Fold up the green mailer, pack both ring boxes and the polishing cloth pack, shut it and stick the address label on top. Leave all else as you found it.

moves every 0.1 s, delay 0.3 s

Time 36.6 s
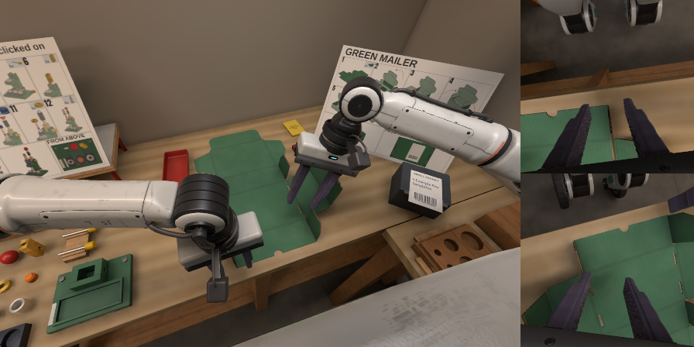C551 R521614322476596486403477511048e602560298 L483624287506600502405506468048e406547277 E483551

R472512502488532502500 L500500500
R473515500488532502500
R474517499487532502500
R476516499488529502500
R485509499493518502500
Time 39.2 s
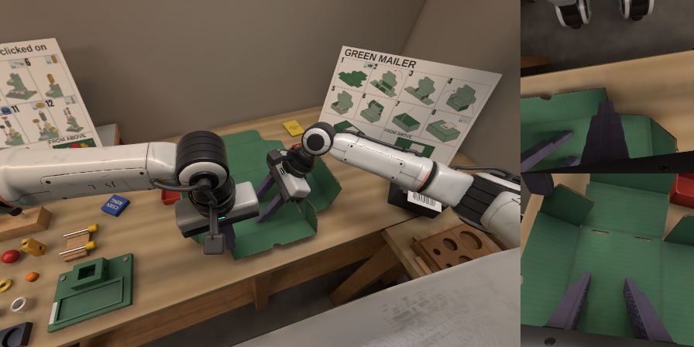C550 R493634327450585484469500595048e590576299 L479618298502600500405502469000e406542279 E483551

L490495525502500501500
L487479532505500502500
L485481544507500502500
L482496554507500502500
L481503558507500502500
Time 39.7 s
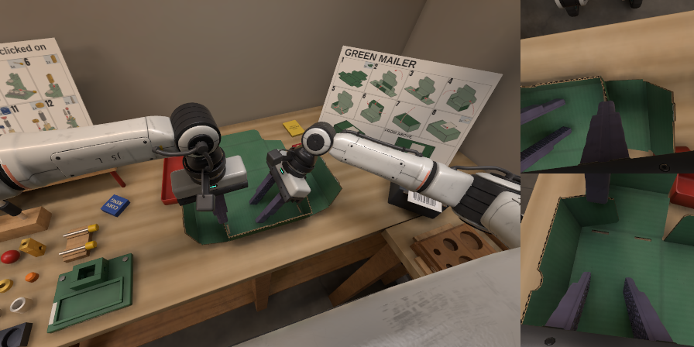C551 R493633327450585484469500595048e590575298 L473616315501600502405502468000e406541279 E483551

L481504558507500502500
L481505558507500502500
L482510555507500503500
L487528540507500503500
L494543521507500502500
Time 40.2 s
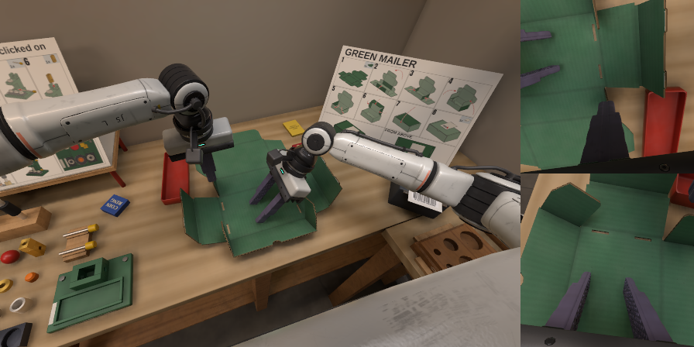C551 R493633327450585484469500595048e590575298 L464612343498599514405502468000e412538281 E483551

L500534503505500501500
L504517492
L503506492
L502500495
L504494492
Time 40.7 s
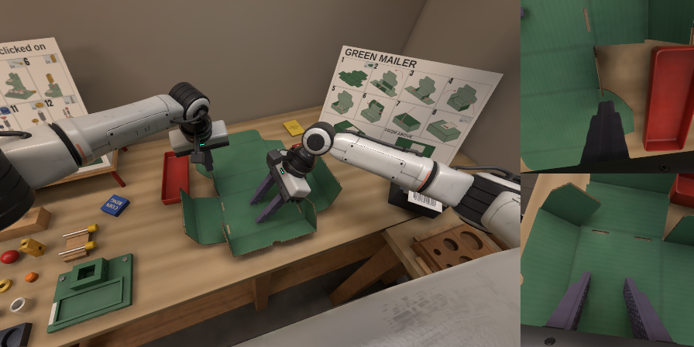C551 R493633327450585484469500595048e590575298 L458624359494597524405502468000e420545283 E483551

L505489488
L506486484
L508485479
L511489472
L513496466
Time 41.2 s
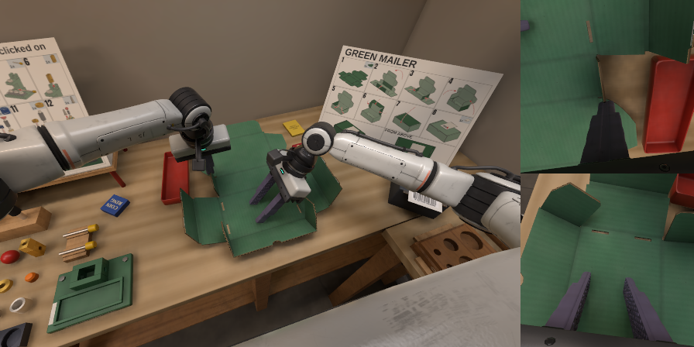C551 R493633327450585484469500595048e590575298 L459623355493596526405502468000e415543282 E483551

L512504465
L511510467
L508515473
R502510499501500497500 L506518481
R509488500506501493500 L502519490
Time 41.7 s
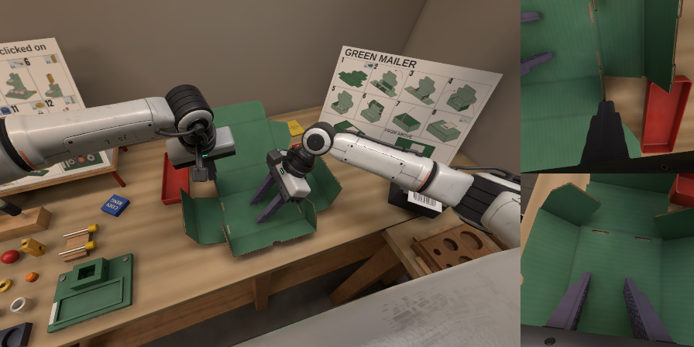C551 R493633327450585484469500595048e590575298 L464615344494596528405503469000e409539280 E483551

R518462501512502488522e513476509 L499518498
R523444503515502488500 L497514501
R530448499515503487500
R542467493515503486500
R554487487515503486500
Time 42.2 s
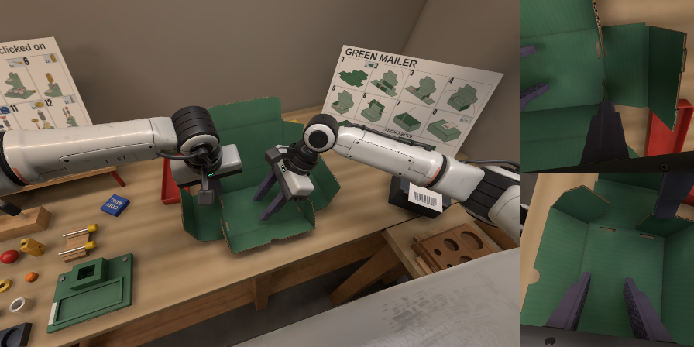C551 R497626327458590493470494595048e593570300 L468618333494596526405503469000e407540279 E483551

R558504484514503487500
R552514484513502488500
R531511491508501492500
R510504498
hold
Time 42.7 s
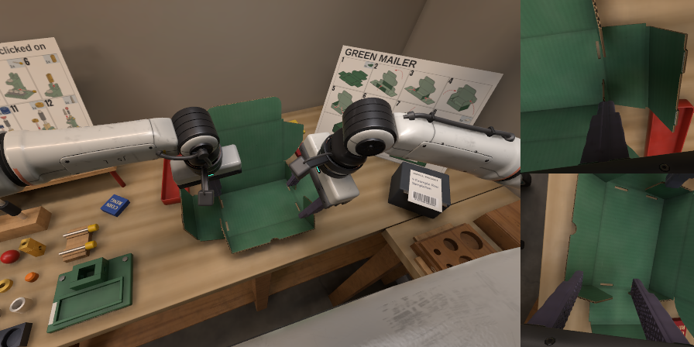C551 R521611321481596522471473592070e607559295 L468619333494596526405503469000e407540279 E483551

hold
hold
hold
R499502502
hold
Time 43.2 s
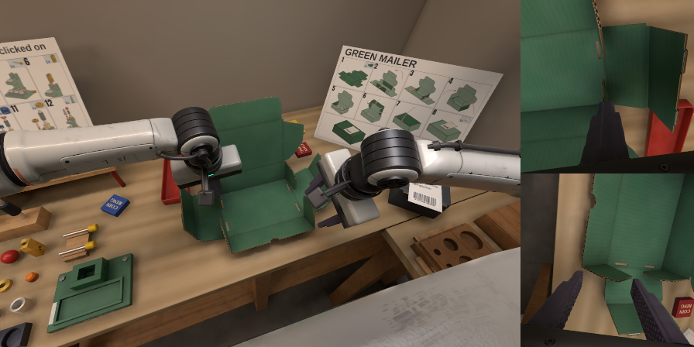C551 R529614319488595529470469590070e612557291 L468619333494596526405503469000e407540279 E483551

hold
hold
R494504510499501500500 L498513501
R489507519
R491505518500501499500 L497514501
R495502514
